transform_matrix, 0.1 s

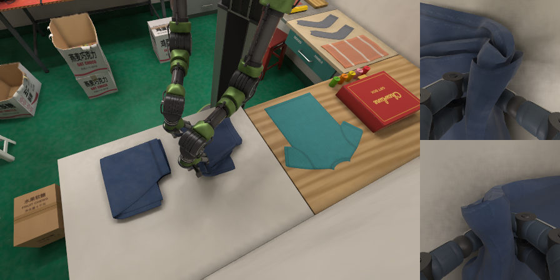R 430 100 40, -40 19 -90, -81 38 44, 4, tips 0 -9 142, 12 12 145, -12 12 145. L 508 264 39, -40 18 -90, 81 -38 -44, 3, tips 0 8 141, 12 -13 145, -12 -12 145. Base. Camera 777 482 865, -41 -28 -87, -63 77 5
right matrix: -0.422 -0.812 -0.402 0.430 -0.907 0.379 0.186 0.100 0.001 0.443 -0.896 0.040; gripper: 0.004; thumb: 0.000 -0.009 0.142; index: 0.012 0.012 0.145; middle: -0.012 0.012 0.145
left matrix: 0.421 0.812 -0.404 0.508 0.907 -0.379 0.184 0.264 -0.004 -0.444 -0.896 0.039; gripper: 0.003; thumb: 0.000 0.008 0.141; index: 0.012 -0.013 0.145; middle: -0.012 -0.012 0.145
base: 0.000 0.000 0.000

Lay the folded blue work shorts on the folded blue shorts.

right matrix: -0.422 -0.806 -0.415 0.438 -0.907 0.373 0.198 0.096 -0.005 0.460 -0.888 0.066; gripper: 0.000; thumb: 0.000 0.012 0.130; index: 0.012 -0.009 0.135; middle: -0.012 -0.008 0.135
left matrix: 0.421 0.806 -0.417 0.515 0.907 -0.373 0.195 0.260 0.002 -0.461 -0.888 0.065; gripper: 0.000; thumb: 0.000 -0.012 0.129; index: 0.012 0.007 0.136; middle: -0.012 0.007 0.136
